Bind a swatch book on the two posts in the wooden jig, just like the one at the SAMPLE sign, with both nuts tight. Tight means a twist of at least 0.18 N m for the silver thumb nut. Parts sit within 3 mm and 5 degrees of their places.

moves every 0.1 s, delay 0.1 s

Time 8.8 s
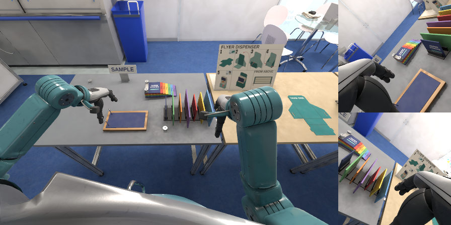C553 R539603317500600500522500598096t515488623i521606624m504606625e557608251 L433615338500600500478500402096t515512623i521394624m504394625e384591261

hold
B501503502
B505512506
B510523512
B514534518
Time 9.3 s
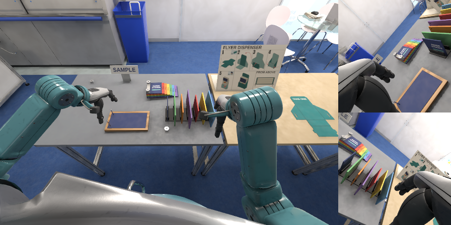C552 R538603317500600500522500598096t515488623i521606624m504606625e557608251 L433615338500600500478500402096t515512623i521394624m504394625e384591261

B518544523
B521551526
B523556529
B523558530
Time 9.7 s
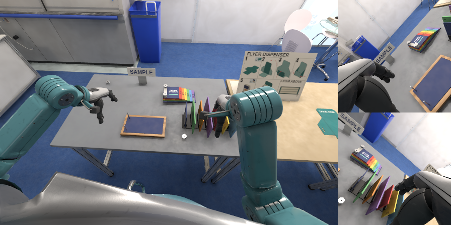C553 R538603317500600500522500598096t515488623i521606624m504606625e560608248 L433615338500600500478500402096t515512623i521394624m504394625e387591260

B523559530
B522556529
B521551528
B518545524
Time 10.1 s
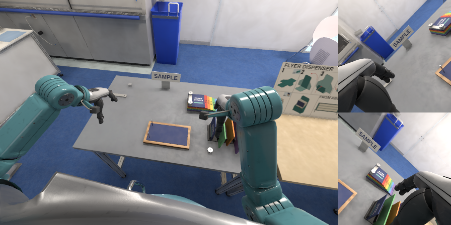C553 R539603316500600500522500598096t515488623i521606624m504606625e560608248 L433615338500600500478500402096t515512623i521394624m504394625e388591260

B515536519
B511526514
B506515508
hold
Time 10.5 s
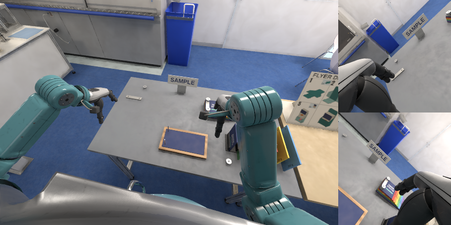C553 R539603316500600500522500598096t515488623i521606624m504606625e559608250 L433615338500600500478500402096t515512623i521394624m504394625e386591260

hold
hold
hold
hold
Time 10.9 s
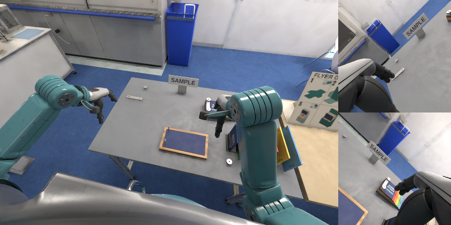C553 R538603317500600500522500598096t515488623i521606624m504606625e557608251 L433615338500600500478500402096t515512623i521394624m504394625e384591261

hold
hold
hold
R500504500e497504499 L500504500e499503500
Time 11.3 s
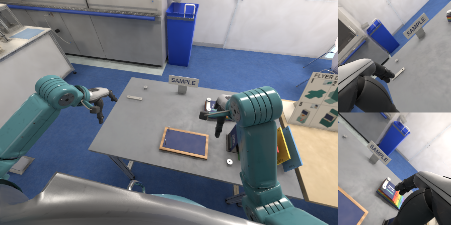C553 R538603317500600500522500598096t515488623i521606624m504606625e557608251 L433615338500600500478500402096t515512623i521394624m504394625e384591261

R500512500e492513498 L500512500e498509501
R500520500e490521497 L500520500e497516501
R499525500e490525496 L500525500e497519500
R500527501e491525495 L500527500e497520499
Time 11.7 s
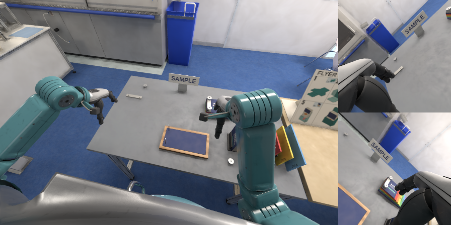C553 R538604316500600500522500598096t515488623i521606624m504606625e554608249 L433616338500600500478500402096t515512623i521394624m504394625e384589260

R500524500e491524497 L500525500e498519500
R500520500e491522500 L500520500e497518501
R500514500e490520504 L500514500e496516504
R500507500e490512503 Le497509503
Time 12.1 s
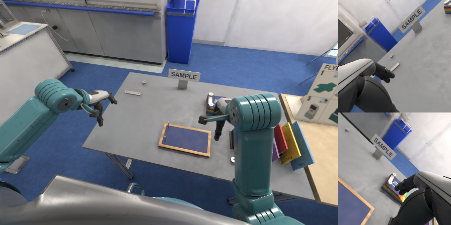C553 R538604314500600500522500598096t515488623i521606624m504606625e550609246 L433616336500600500478500402096t515512623i521394624m504394625e382588259

hold
hold
hold
hold
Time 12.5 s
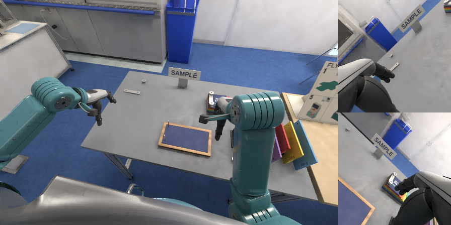C553 R538603314500600500522500598096t515488623i521606624m504606625e548609247 L432615336500600500478500402096t515512623i521394624m504394625e381588259

R511502508504504499500t500502501i500498501m500497500e517502499 L503503501t500498501i500502501m500503500
R525504515509509497500t500508501i500492501m500492500e536503497 L506504501t500492501i500508501m500508500
R543505521515513494500t500511501i500489501m500488500e546503491 L508503501t500489501i500511501m500512500
R556504524519516491500t500512500i500487500m500488500e556501485 L508503501t500488500i500513500m500512500
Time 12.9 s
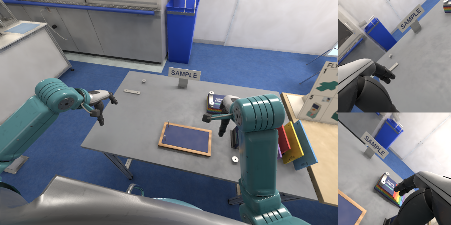C553 R545604318504600509530491595093t515493624i521600626m504601625e555610246 L434616336500600500478500402093t515507624i521400626m504399625e382589260

R568501521522516487500t500512500i500489500m500488500e560498477 L508504501t500488500i500511500m500512500
R574497515524515482500t500512500i500489500m500488500e553497469 L509505501t500488500i500512500m500512500
R573492506524512478500t500514500i500488500m500488500e544496462 L512506501t500486500i500512500m500512500
R568488498522508474500t500513500i500488500m500488500e539493459 L515508502t500487500i500512500m500512500
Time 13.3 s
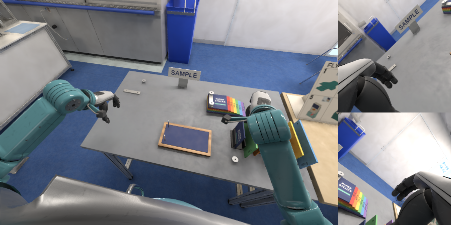C553 R575603327529589536543454578063t515507624i521586626m504586625e578609237 L438618336500600500478500402063t515493624i521415626m504414625e384591261

R557486491519503472500t500511500i500488500m500488500e537489458 L516509503t500489500i500512500m500512500
R545486485515499470500t500510500i500488500m500488500e536485457 L516508503t500490500i500510500m500511500
R531488481511494469500t500509500i500488500m500488500e534480457 L517508502t500493500i500505500m500505500
R519492478508490468500t500509500i500494500m500495500e534475457 L517509502t500498500i500503500m500504500
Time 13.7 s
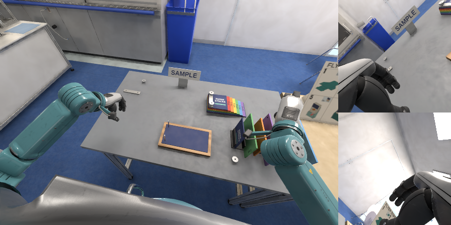C553 R599596324561558554519423561035t515521624i521571626m504572625e594605220 L445621337500600500478500402036t515479624i521429626m504428625e389595264

R507500475503486469500t500503500i500495500m500495500 L517509502t500501500i500501500m500501500
R497508473498482469500t500503500i500498500m500497500 L517509503t500495499i500506499m500503499
R490518469492478470500i500497499m500498499 L518509503t500499500i500501500m500501500
R487527466487476471500t501511497i500492497m500496498e541437479 L518509503t500495499i500504499m500502499
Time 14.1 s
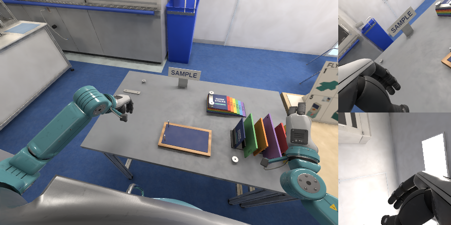C553 R601595313566527571469424558023t515527624i521565626m504565625e608592202 L452625338500600500478500402030t515476624i521432625m504431625e395598266

R487534460483474473500t500501500i500499500m500499500e541426493 L517509502t500501500i500498500m500500501
R490540456479473474500t500507498i500496499m500497500 L517508503
R496542452475473475500t501511497i500494498m500496499 L516508502t500501501
R503540452473473476500t500498501i500503501m500501501 L516508502
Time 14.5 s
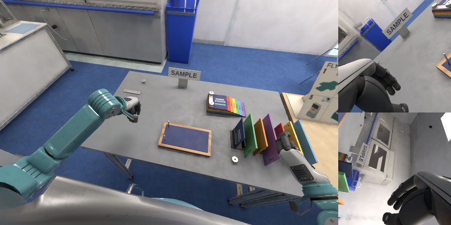C553 R594611296544526586423461552014t515533623i521560624m504563625e624563197 L459629340500600500478500402029t515475624i521432625m504431626e402602268

R510536459474475480500m500503501 L516509503
R514532471477479486500 L516508503500501500500
R513530487482485493500 L513506502
R510530501487491499500 L510505501
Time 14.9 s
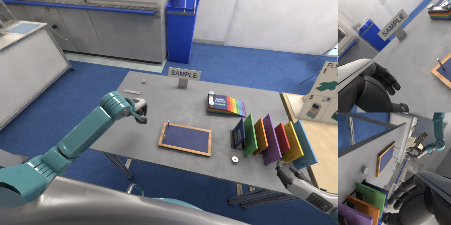C553 R597626281523548584404498528018t516530624i521564625m504564625e630538210 L466632340500600500478500403030t515475625i521431625m504431626e407604270

R507531509493496501500 L507504500
R507531512e490551467 L507503500
R506528512 L507503501
R502522512 L506504501
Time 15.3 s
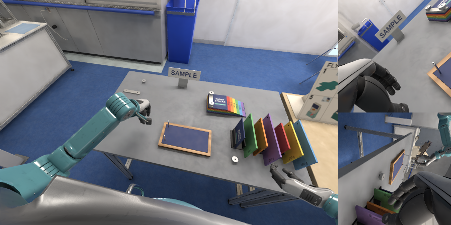C553 R600640284519555581403500522019t515530624i521564626m504565626e628551201 L469634341500600500478500403030t515475625i521431625m504431626e410605271

R500512507
R499504502
L500499500
hold
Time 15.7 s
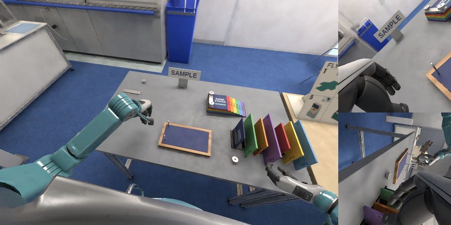C553 R601644287519555581402500522019t515530624i521564626m504565626e626560199 L470634341500600500478500403030t515475625i521431625m504431626e412606271

R500498500
R500492497
R499484492
R497474487
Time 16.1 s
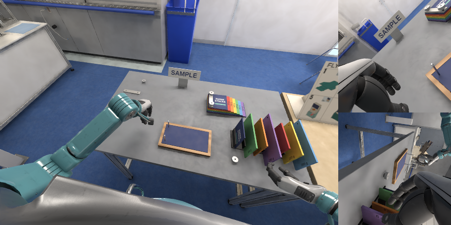C553 R600642286519555581403500522019t515530624i521564626m504565626e626558199 L470634341500600500478500403030t515475625i521431625m504431626e412606271

R494468486e513443534
R494463486e507436544 Le500500500
R498456485
R500452488
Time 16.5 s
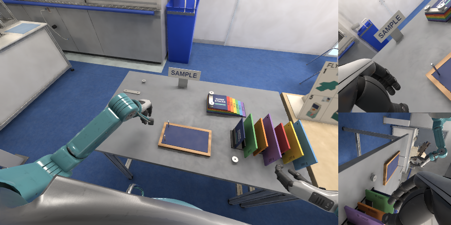C553 R598628279518556581402500522019t515530624i521564626m504565626e630537211 L470635341500600500478500403030t515475625i521431625m504431626e412605271

R501453497
R502460504
R502471506
R501482504
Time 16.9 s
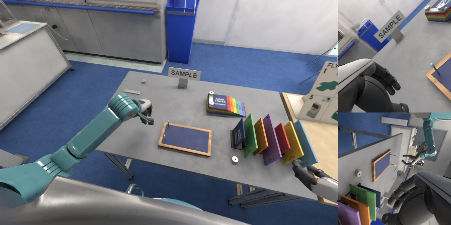C553 R599610279519556581403500522019t515530624i521564626m504565626e625513222 L471634341500600500478500403030t515475625i521431625m504431626e412606271

hold
hold
hold
hold
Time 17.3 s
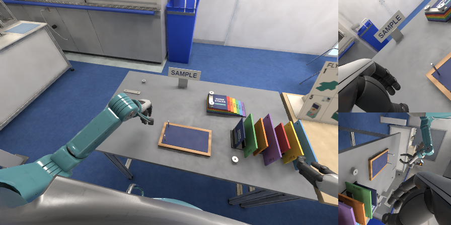C553 R599607279519556581402500522019t515530624i521564626m504565626e623508223 L470634341500600500478500403030t515475625i521431625m504431626e412606271

R499500501
R497502503
R493506505
R489509506499499501500
R486510509500498501500e508518492
